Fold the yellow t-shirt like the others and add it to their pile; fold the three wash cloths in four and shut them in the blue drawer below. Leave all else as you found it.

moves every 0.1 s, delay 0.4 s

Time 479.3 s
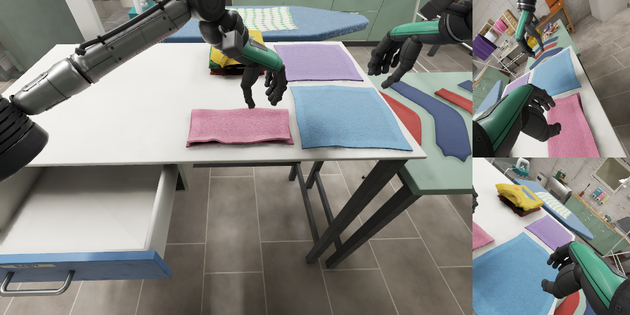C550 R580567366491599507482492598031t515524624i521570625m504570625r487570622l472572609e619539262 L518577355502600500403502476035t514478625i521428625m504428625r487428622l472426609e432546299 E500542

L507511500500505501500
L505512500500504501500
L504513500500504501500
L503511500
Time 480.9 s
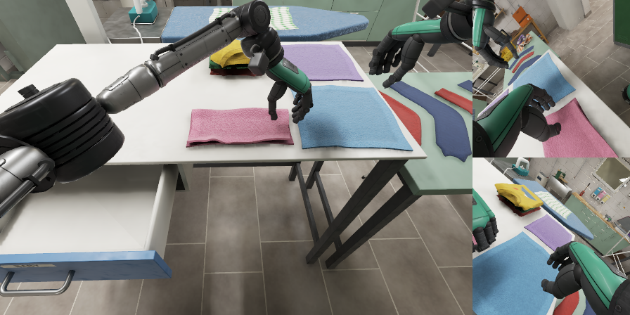C550 R580567366491599507482492598031t515524624i521570625m504570625r487570622l472572609e620539262 L529588355496600500400496504036t514478625i521428626m504428625r487427622l473425609e450547299 E500542

L500506499
L500505499
L500504500
Lt501501500
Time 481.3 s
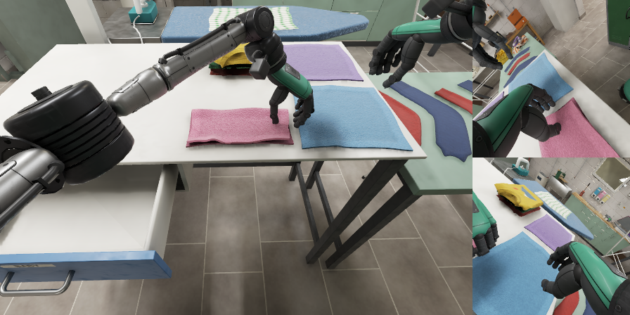C550 R580567366491599507482492598031t515524624i521570625m504570625r487570622l472572609e620539262 L530591355495600500400495508036t514478625i521428626m504428625r487427622l473425609e453548299 E500542

Lt501498500i500503500m500503500r500503500l500502500
Lt501495500m500501500r500506500l500506500
L499501500t502487498i499506499m500503499
L498501500t501495500i500504500m500504500l500503500
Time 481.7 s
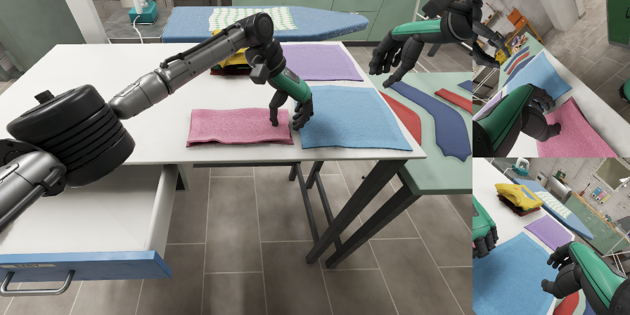C550 R580567366491599507482491598031t515524624i521570625m504570625r487570622l472572609e620539262 L531593355495600500400495508036t514478624i521428626m504428625r487427622l473425609e453549299 E500542

L497502500t501491498i500505499m500503499r500504500l500504500
L497501501t502480493i500511497m500507498r500504500l500505500
L496501501t504467486i499518494m501510497r500504500
L496501500t504470486i499517494m501509497l500503500
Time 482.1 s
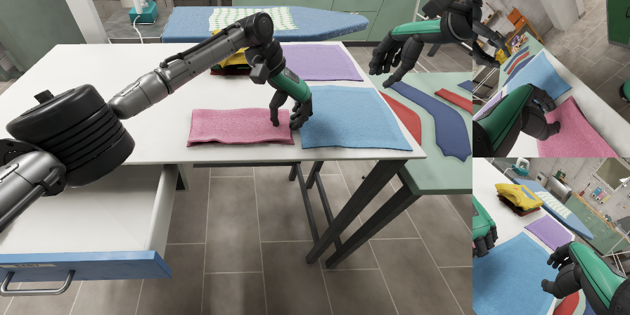C550 R580567366491599507482492598031t515524624i521570625m504570625r487570622l472572609e620539262 L530593355494600501400494508026t515472624i521432625m504430625r487433622l473431609e453549299 E500542

L495501500i499516494m500508497r500503500l500502500
L495501500t502478489i500518494m500509497r500503500l500503500
L495501500
L496501500t503477488i499519493m501510497r500503500l500503500
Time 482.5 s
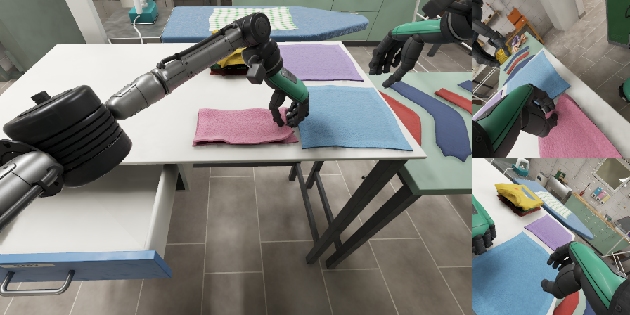C550 R580567366491599507482492598031t515524624i521570625m504570625r487570622l472572609e620539262 L529593355494600500400494508006t517458620i521438624m504436624r487437622l473435609e452549299 E500542

Lt502476488i498520493m501511497r500503500l500503500
Li498521492
Lt503476487m500511496r500502500l500502500
Lt503474486i500522491m500512495r500503500l500502500
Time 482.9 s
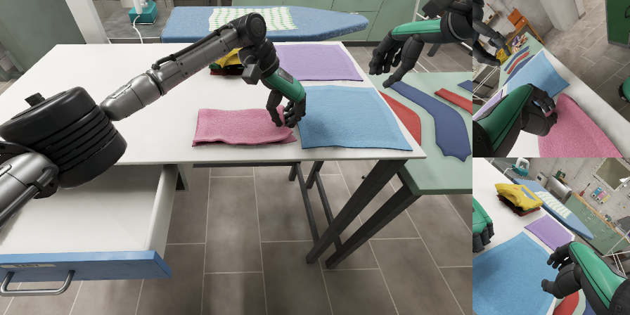C550 R580567366491599507482491598031t515524624i521570625m504570625r487570622l472572609e620539262 L527593355495600501400495508004t518457620i522438625m504437624r487440622l473439609e450550299 E500542

hold
hold
Ll500501500
Li495522491m501512495
hold
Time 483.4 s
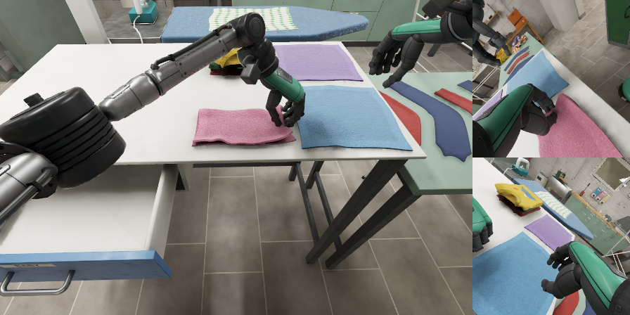C550 R580567366491599507482491598031t515524624i521570625m504570625r487570622l472572609e620539262 L527593355495600500400495508004t517457621i521438625m504438625r487443622l473442610e449550299 E500542

Li497523491
Lt503474486
Lr501501500
Lm500512495l500501500
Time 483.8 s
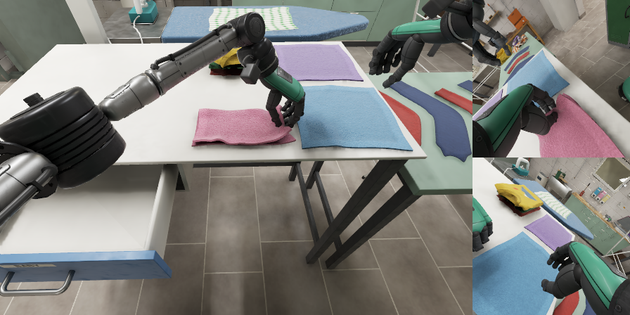C550 R580567366491599507482491598031t515524624i521570625m504570625r487570622l472572609e620539262 L527593355495600500400495508003t518456621i521438626m504439625r487445622l473443610e449550299 E500542

Lt500473485
L499501499i494523490r500501499
L499499500500500499500m501512495
L498496500500500498500i497524490
L497491500500500496500e491497501
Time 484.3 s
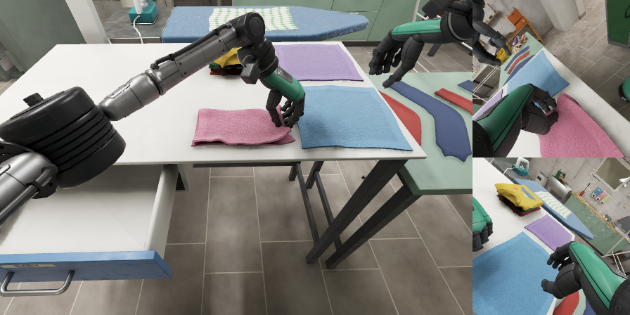C550 R580567366491599507482492598031t515524624i521570625m504570625r487570622l472572609e620539262 L527593355495600501400495508002t520456621i526439626m504439625r488445622l473444610e449550299 E500542

L496487500499499495500t503473485r500501500
L496484500499499494500l500501500
L495485500499499494500
L494486500500499493500m501512495
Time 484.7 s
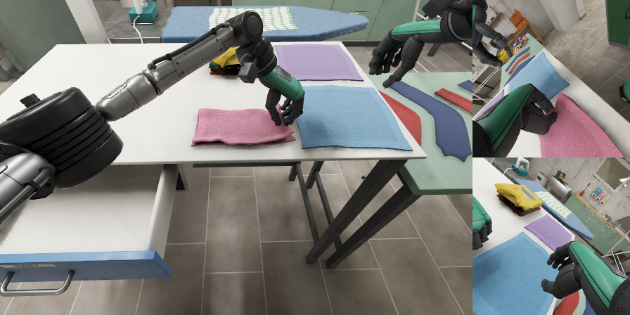C550 R580567366491599507482492598031t515524624i521570625m504570625r487570622l472572609e620539262 L527592355497600500400497508001t517456621i516439625m503441625r488446621l473444609e448550299 E500542

L492487500500499493500t503473485
L489487500500499493500i504524490
L487486500499499492500i504525490r500501500
L485486500499498492500t503473485
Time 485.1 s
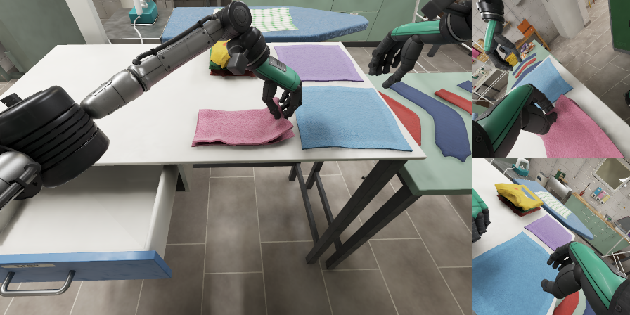C550 R580567366491599507482492598031t515524624i521570625m504570625r487570622l472572609e620539262 L525586356505600499400505506001t517456621i516439626m503440626r488447621l473445609e444549299 E500542

L484488500500498492500
L484490500500499492500t503472485m501513494l500501500
L484493499499499492500
L483495499499499491500r500501500
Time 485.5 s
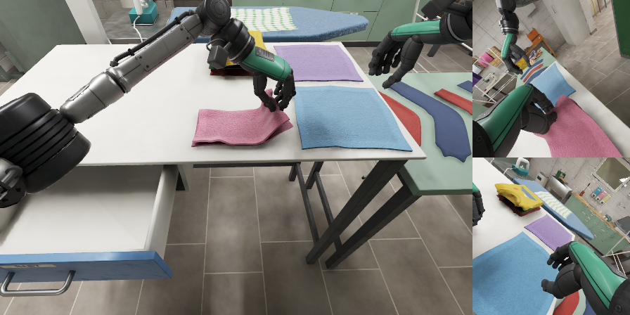C550 R580567366491599507482492598031t515524624i521570625m504570625r487570622l472572609e620539262 L521581355516599499401516505001t517455621i517439626m503440626r488447621l473445609e437551298 E500542

L483496500500499491500i502527489
L482497500500498491500t503473484
L481497500500498491500m502514494l499501500
L480498499500499491500t501472484r500501500e482509490
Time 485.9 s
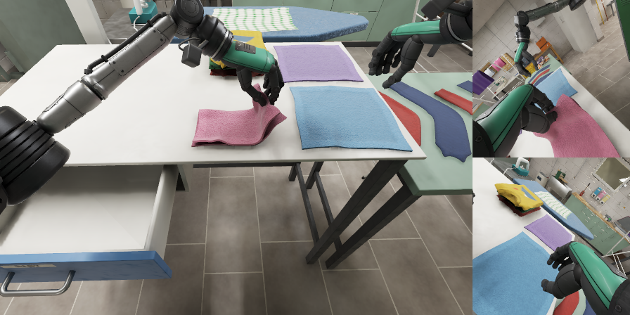C550 R580567366491599507482492598031t515524624i521570625m504570625r487570622l472572609e620539262 L514577355529596499404529503000t517454621i517438626m503440626r488448621l473446609e427556295 E500542

L480498499500499492500e483508491
L481499500500499492500e486508491
L482501500499499492500l500501500
L482502500500500492500
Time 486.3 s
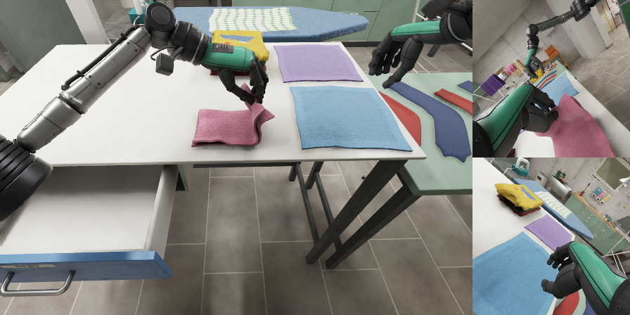C550 R580567366491599507482492598031t515524624i521570625m504570625r487570622l472572609e620539262 L508575355540592500408540501000t520454621i521438627m504442626r488449621l472447609e422560292 E500542

L482506499500500493500
L481510499500500493500
L481514500500500492500
L482516500500500492500i498528488
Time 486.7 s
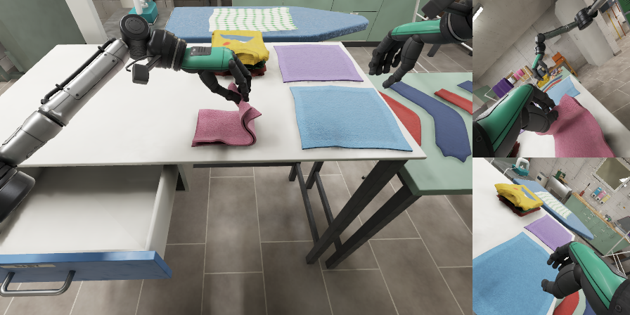C550 R580567366491599507482491598031t515524624i521570625m504570625r487570622l472572609e620539262 L500575355550586500414550499000t520454621i522438627m504442626r488449621l472448610e415563288 E500542

L483516500500500493500
L485515500500500494500
L487514500500500495500
L491511499
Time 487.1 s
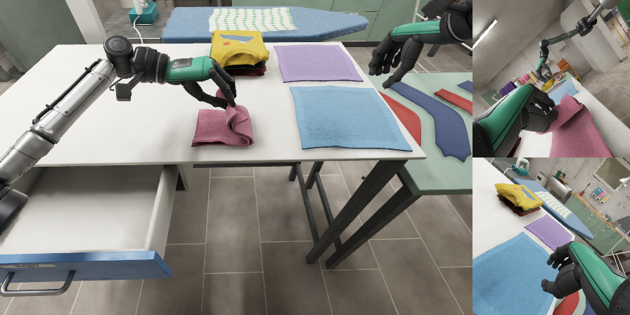C550 R580567366491599507482492598031t515524624i521570625m504570625r487570622l472572609e620539262 L493579355560580501420560499000t520454621i522438627m504442626r488450621l472448609e412568284 E500542

L494507499500501498500
hold
hold
hold
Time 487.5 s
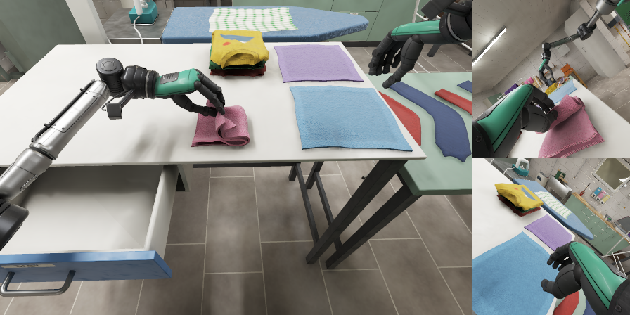C550 R580567366491599507482492598031t515524624i521570625m504570625r487570622l472572609e620539262 L487585355566575501425566499000t520453621i520438627m504442626r488450621l472448609e411573280 E500542

L499500500500500501500
L499500499500500502500t499482491i500522492m500510495r500498500l500498500
L498500498500500504500t497501500i500509497m500502498r500492500l501494500
L497501498500500505500t495510503i500505498m500500499l500494500
L497501498500499506500t494517503i499498498m501494499r500489500l500491500
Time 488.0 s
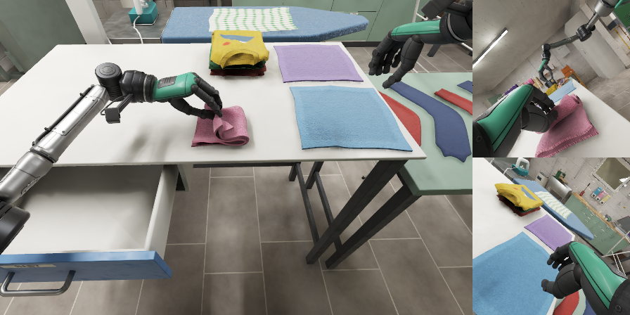C550 R580567366491599507482492598031t515524624i521570625m504570625r487570622l472572609e620539262 L486587355567574500426567500000t520453621i520438627m504442626r488450621l472448609e411574280 E500542

L496501498500500506500t495516502i500495499m501492500r500492500l500494500
L495501498500500506500t498511501m500494500l500493500
L495502497500500507500t500502500i500499500m500499500
L494501497500500507500i500499500m499500500r500498500l500496500
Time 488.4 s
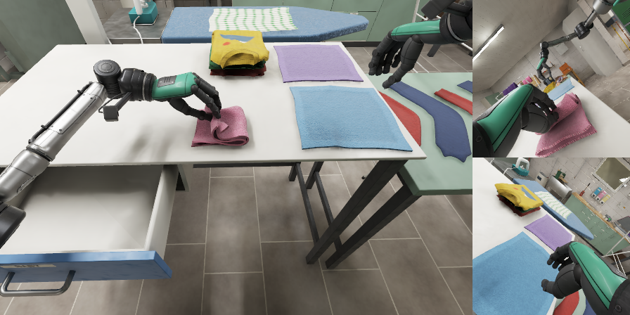C550 R580567366491599507482492598031t515524624i521570625m504570625r487570622l472572609e620539262 L485587355563577500423563500003t518459623i521440626m504442625r488443621l473443609e410573280 E500542

L492501497500500508500m500501500r500499500e491491500
L491501497499500508500m500499500e491491500
L491502497499500507500l500499500e493492500
L491502498500500506500
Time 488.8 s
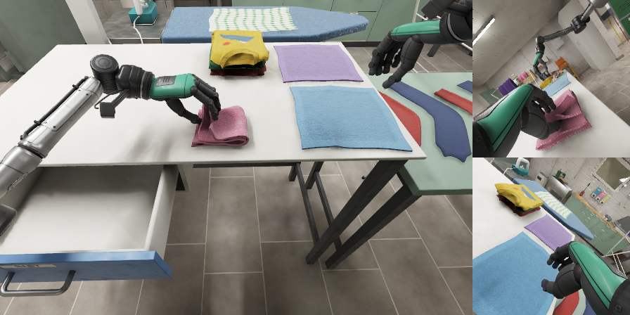C550 R580567366491599507482492598031t515524624i521570625m504570625r487570622l472572609e620539262 L483588354556583500417556500023t514473625i521436625m504435625r488435621l473435609e408571279 E500542

L491501497500500505500
L490500497500500504500
L488500498500500504500
L488500499
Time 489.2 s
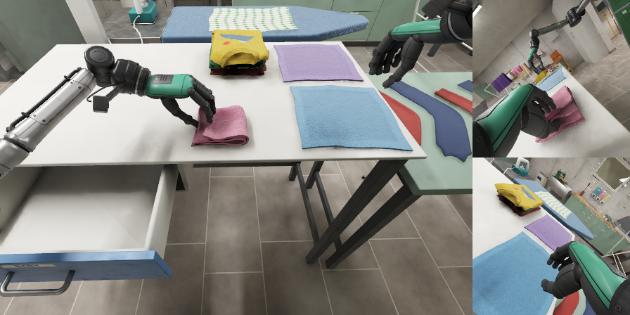C550 R580567366491599507482491598031t515524624i521570625m504570625r487570622l472572609e620539262 L479589353546589500411546499022t514472625i521435625m504434625r488434621l473432609e404567279 E500542

L488500499500500502500
L488500498500500502500
L489499499500500503500t500502500i500498500m500498500r500497500l500498500
L490497500500500503500
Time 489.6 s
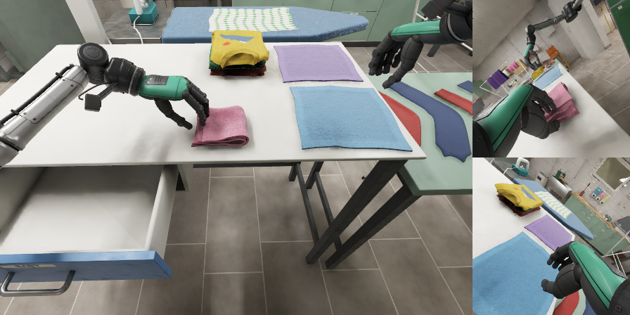C550 R580567366491599507482492598031t515524624i521570625m504570625r487570622l472572609e620539262 L475590352541591500409541499022t515472625i521435625m504434625r488434621l473432609e402566278 E500542

L491494502500500503500t501503500i500498500l500498500
L491491503500500504500t501503500i500497500m500498500r500498500l500497500
L492489503500500504500
L494489503500500503500t500503500i500496500m500496500r500497500l499496500
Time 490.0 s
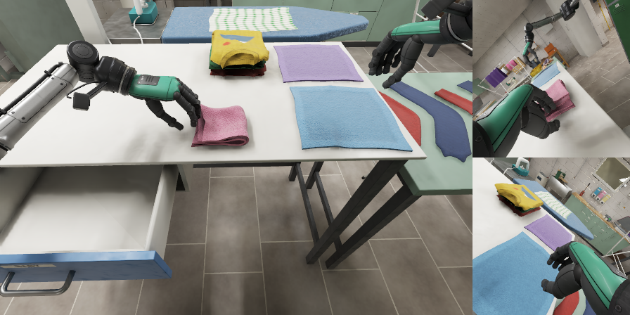C550 R580567366491599507482492598031t515524624i521570625m504570625r487570622l472572609e620539262 L470590351538593500407538499023t514472625i521434625m504434625r488434621l473432609e400565277 E500542

L496492502500500502500r500497500
L498495501t500502500
hold
hold
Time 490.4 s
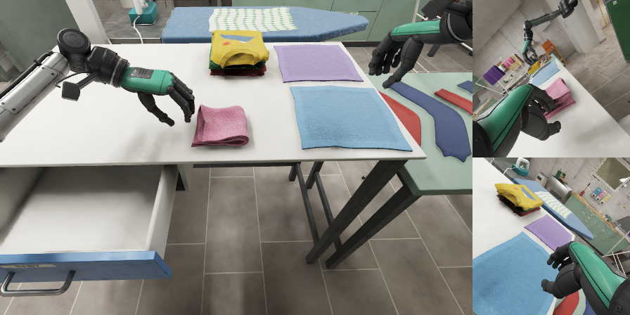C550 R580567366491599507482492598031t515524624i521570625m504570625r487570622l472572609e620539262 L466587353533594500406533499029t515475625i521431625m504431625r488431621l473428609e400562278 E500542

hold
L506499501500500501500t500503500i500497500m500497500r500497500l500497500
L512498502500500502500i500498500m500498500r500498500l500498500
L519497503500501503500t500505500i500495500m500495500r500495500l500495500
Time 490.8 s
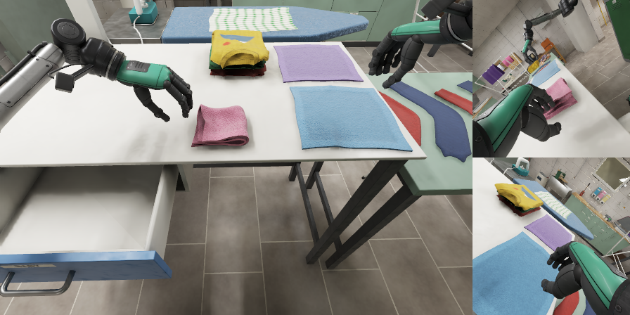C550 R580567366491599507482492598031t515524624i521570625m504570625r487570622l472572609e620539262 L465584353531595500405531499035t515478625i521428625m504428625r488428621l472426609e400561279 E500542

L523497504500500504500t500502500i500498500m500498500r500498500l500498500
L524497504500500504500t500506500i500495500m500495500r500494500l500495500
L520498503500500504500t500502500i500499500m500498500r500498500l500499500
L514502501500500503500t500504500i500496500m500496500r500496500l500496500
L510507500500500503500r500498500
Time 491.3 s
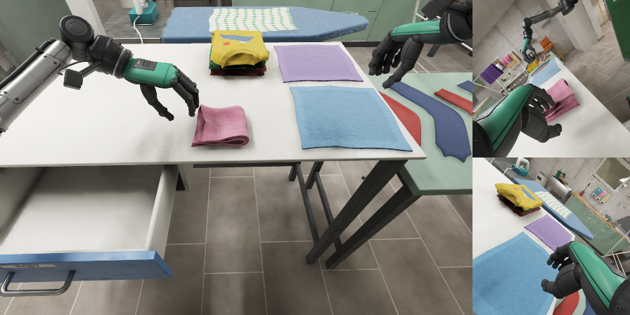C550 R580567366491599507482492598031t515524624i521570625m504570625r487570622l472572609e620539262 L469584354529596500404529499041t515481625i521425625m504425625r488425621l472423610e402561281 E500542

L506511500i500498500e501500501
L504513500500500502500
L501514500
L501513499
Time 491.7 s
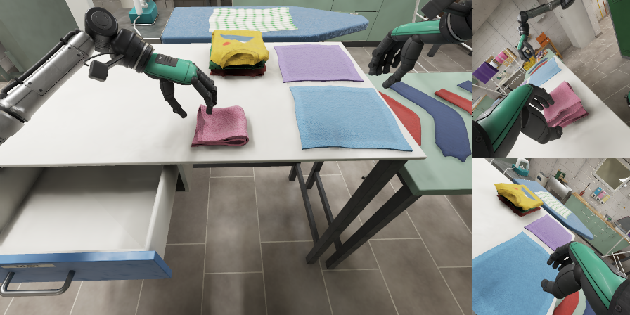C550 R580567366491599507482492598031t515524624i521570625m504570625r487570622l472572609e620539262 L477584355524597500403524500049t515485625i521422625m504421625r488420621l472419610e407560285 E500542

L500511499
L500508500
hold
Lt500498500i500503500m500503500r500503500l500501500
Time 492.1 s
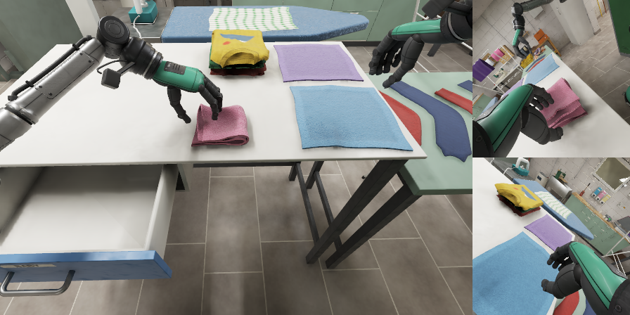C550 R580567366491599507482492598031t515524624i521570625m504570625r487570622l472572609e620539262 L479589355521598500402521499052t515486625i521420625m504419625r487419621l472416610e408560285 E500542

L501501500t500494500m500502500r500506500l500506500
L501501500500500499500t501486498i500507499m500503499
L502501500500500498500t502475494i500513498m500507498r500504500l500505500
L502500500500500497500t502474493i500515498m500509499r500504500l500504500
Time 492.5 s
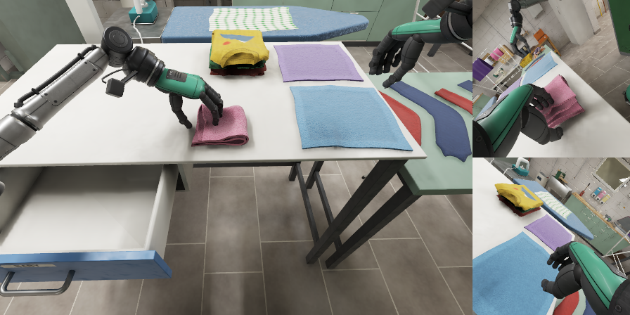C550 R580567366491599507482491598031t515524624i521570625m504570625r487570622l472572609e620539262 L479592355521598500402521500053t515487625i521419625m504419625r487419621l472416610e408561285 E500542

L503500500500500497500t503470489i499519496m500512498r500505500l500505500
L503501500500500497500t502480492i499516496m500511498r500507500l500507500
L504501500500500496500t501490497i500511498m500508499r500508500l500507500
L504501499500500496500t500495499i500509498r500507500l500507500
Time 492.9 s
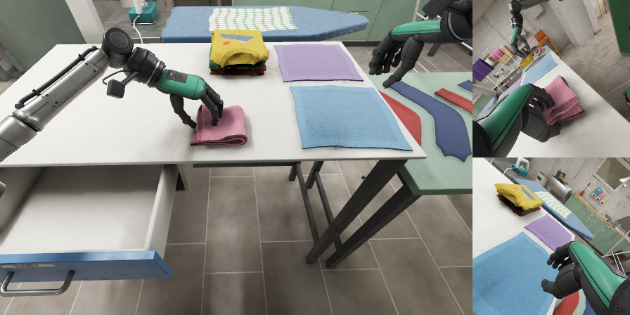C550 R580567366491599507482492598031t515524624i521570625m504570625r487570622l472572609e620539262 L480592355522598500402522500033t516472623i521426624m504423624r488424622l472422610e408562285 E500542

L503501499500500495500t500496499i500509498r500506500l500505500
L503501500500500495500t500495499i500509498m501505500r500505500l500504500
L503501500500500494500t500494498
L503501500500500494500t501488496i499512497m500506499l500502500
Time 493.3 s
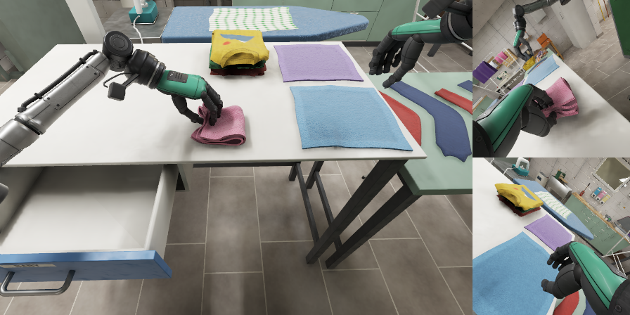C550 R580567366491599507482492598031t515524624i521570625m504570625r487570622l472572609e620539262 L481592355527596500404527500006t517455618i521435624m504434623r488432622l472430610e409563284 E500542

L503502500500500494500t502480490i499517494m500508497r500503500l500503500
L502502500500500495500t502478489i499518493m500509497
L501503500500500496500t503477488i499519493r500503500l500502500
L500503500500500497500t503477488i499520493m500509497l500502500
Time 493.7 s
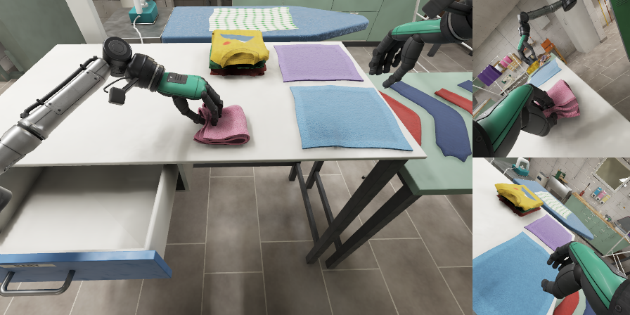C550 R580567366491599507482491598031t515524624i521570625m504570625r487570622l472572609e620539262 L483592355534594500406534500006t517457620i521437625m504436624r487438622l472436610e409565284 E500542

Lt503476487i500521492m501510496r500503499
Lr500503499l500502500
Lt503475487i500522492m501511496r500503499l500502500
Li499522491
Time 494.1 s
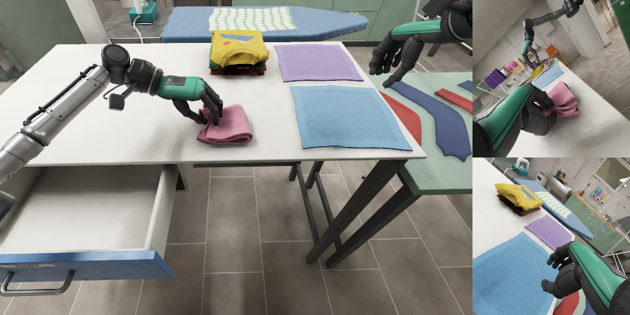C550 R580567366491599507482491598031t515524624i521570625m504570625r487570622l472572609e620539262 L484592355541591500409541500003t516455620i520437625m504438625r487440622l472439610e409568282 E500542

Lt503475486i499523491r500503500
Lm500512496r500503500l500501500
hold
Lt503474486i500524491m500512495l500501500
Lr501503499l500501500
Lt503473485l500501500
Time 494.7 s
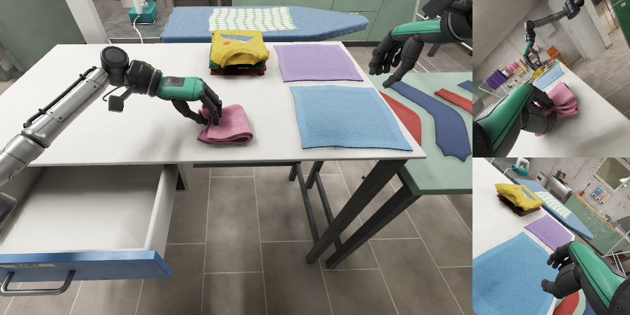C550 R580567366491599507482491598031t515524624i521570625m504570625r487570622l472572609e620539262 L484592355542591500409542500002t517455621i520437626m504438625r487442622l473442610e409568282 E500542

Li495524490m501512494r500504499l500502500
Lt501472484m501512495
Li492522491
Li489518492m501512495
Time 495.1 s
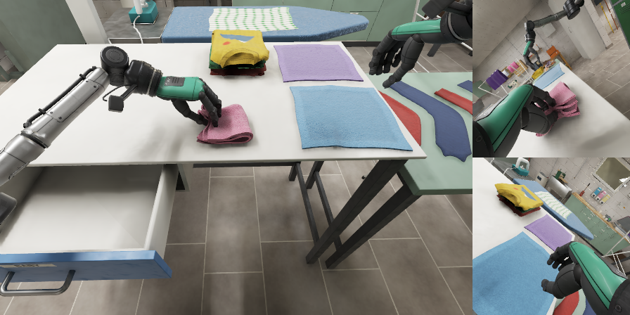C550 R580567366491599507482491598031t515524624i521570625m504570625r487570622l472572609e620539262 L484592355542591500409542500001t519455621i526438626m503440625r487443622l473443610e409568282 E500542

Li489519492l500501500
Li491521491
hold
Li499524490
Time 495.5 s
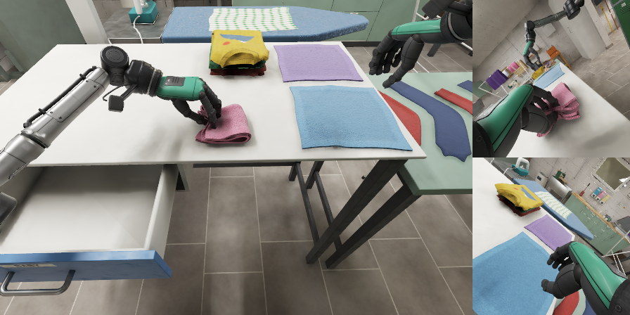C550 R580567366491599507482491598031t515524624i521570625m504570625r487570622l472572609e620539262 L484592355542591500409542500000t519455621i530442625m503440625r487445622l473445610e409568282 E500542

Lt506473485
hold
Lr501502500
L501501500
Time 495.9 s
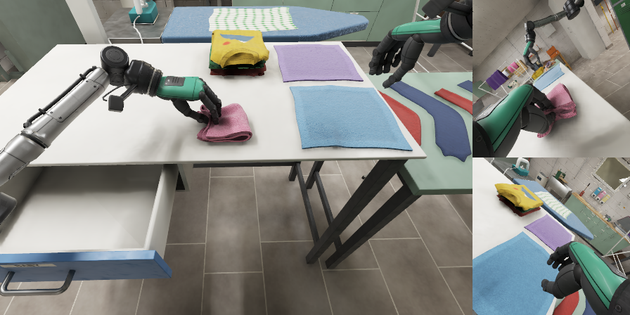C550 R580567366491599507482491598031t515524624i521570625m504570625r487570622l472572609e620539262 L484592355543591500409543500000t514454621i518438626m502441625r487446622l473446610e409568282 E500542

L501498500
L502494499i501526489r500502499
L502490499m502513494
L502488500t504473484
L502487500i494524490r500502500l500501500
L502489500t503472484
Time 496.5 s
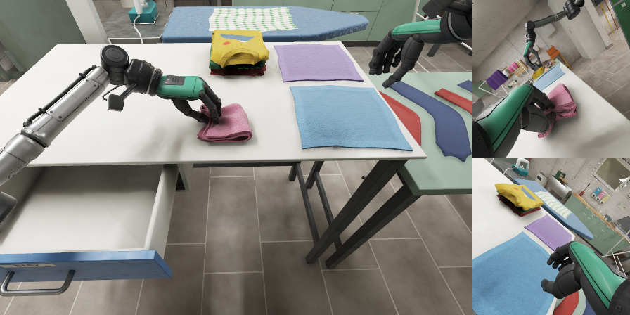C550 R580567366491599507482491598031t515524624i521570625m504570625r487570622l472572609e620539262 L484592355542591500409542500000t514453621i518438626m502440626r488446622l473446610e409568282 E500542

L501492500
hold
Lm502513494
Li494524489
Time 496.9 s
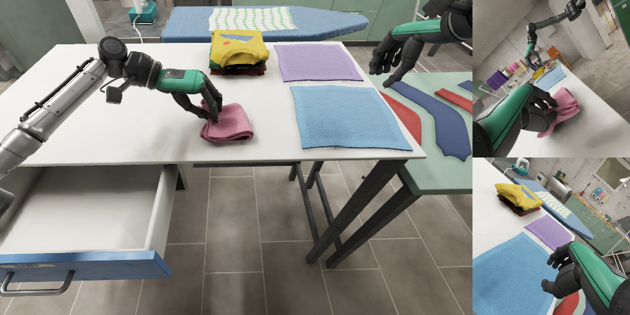C550 R580567366491599507482492598031t515524624i521570625m504570625r487570622l472572609e620539262 L485587355542591500409542500000t517453621i527440626m503441625r487447622l473446610e409566283 E500542

hold
L500499500t503472483l500501500
L501497500
L503495499
L505492499500500501500
